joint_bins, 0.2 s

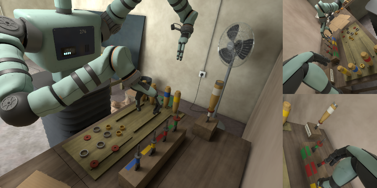R joints 61 27 -43 105 70 -104 71, 509 1 174, 2 1 -100, 87 49 2, 42, tips 13 12 105, 20 66 105, 6 66 105. L joints 140 30 139 104 38 101 2, 418 383 277, 0 0 -100, -42 91 0, 81, tips 13 10 103, 20 -89 104, 5 -89 105. Torso joints 251. Base. Camera 778 -379 491, -54 69 -48, 77 64 5

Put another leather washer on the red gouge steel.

100 146 124 157 113 128 141 133 128 128 128 128 128 128 128 128 128 128 128 128 128 128 128 128 255 128 128 128 128 128 128 128 128 128 128 128 128 128
